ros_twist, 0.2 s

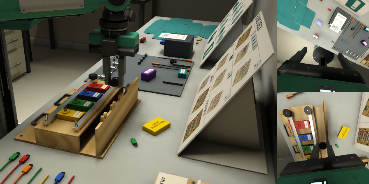R 478 -580 121, 1 -1 -100, 97 -22 1, 24. L 563 111 319, 0 0 -100, 0 -100 0, 110. Base. Camera 526 -1298 431, 2 90 -43, 100 0 3

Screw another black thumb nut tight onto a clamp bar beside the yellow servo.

right_twist: {linear: {x: -0.121, y: -0.192, z: -0.007}, angular: {x: -0.01, y: 0.02, z: 2.08}}
right_gripper: {position: 0.000}
left_twist: {linear: {x: 0.000, y: 0.000, z: 0.000}, angular: {x: 0.00, y: 0.00, z: 0.00}}
left_gripper: {position: 0.110}
cmd_vel: {linear: {x: 0.000, y: 0.000}, angular: {z: 0.00}}
